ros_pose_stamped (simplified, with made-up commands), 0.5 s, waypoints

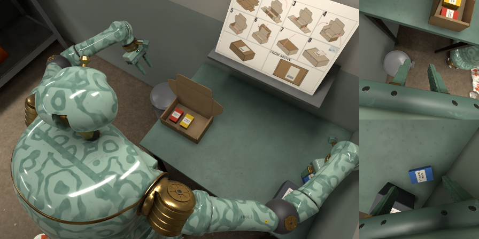R 553 -572 717, -1 1 -100, 65 -76 -2, 98. L 566 269 774, 2 -41 -91, -100 -3 0, 40. Base. Camera 103 -343 1669, 33 32 -89, 58 -81 -8
right_pose: {position: {x: 0.5533, y: -0.5720, z: 0.7172}, orientation: {x: -0.938, y: -0.345, z: 0.005, w: 0.007}}
right_gripper: {position: 0.0978}
left_pose: {position: {x: 0.5657, y: 0.2691, z: 0.7744}, orientation: {x: 0.703, y: -0.680, z: 0.151, w: 0.143}}
left_gripper: {position: 0.0398}
base: {forward: 0.0000, left: 0.0000, turn_left: 0.000}

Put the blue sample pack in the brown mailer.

right_pose: {position: {x: 0.5544, y: -0.5736, z: 0.7072}, orientation: {x: -0.938, y: -0.346, z: 0.004, w: 0.001}}
right_gripper: {position: 0.0997}
left_pose: {position: {x: 0.5658, y: 0.2695, z: 0.7742}, orientation: {x: 0.703, y: -0.680, z: 0.151, w: 0.144}}
base: {forward: 0.0004, left: 0.0001, turn_left: 0.000}
